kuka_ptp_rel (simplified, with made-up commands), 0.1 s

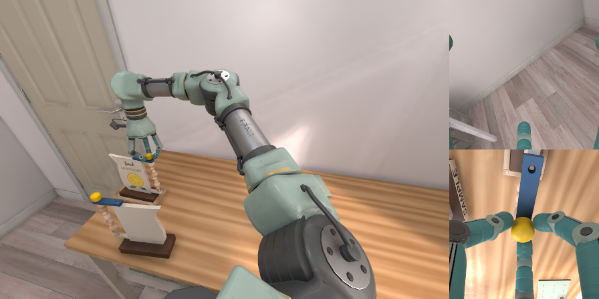R joints 116 39 -120 68 146 -104 146, 588 -343 1014, 0 -1 -100, -1 -100 1, 23, tips 0 -21 146, 15 10 146, -17 10 147. L joints 3 70 63 133 -137 106 -95, 379 488 1233, 97 4 -25, 6 -100 4, 142, tips 0 82 147, 71 -41 147, -71 -41 147. Torso joints 317. Base. Head -56 33. Camera 75 -73 1372, 47 -70 -54, -83 -56 0

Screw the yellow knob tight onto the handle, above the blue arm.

R: PTP_REL {A1 -1.28, A2 0.48, A3 2.83, A4 0.11, A5 -0.88, A6 -1.84, A7 -9.70}
R: GRIP(25.2)
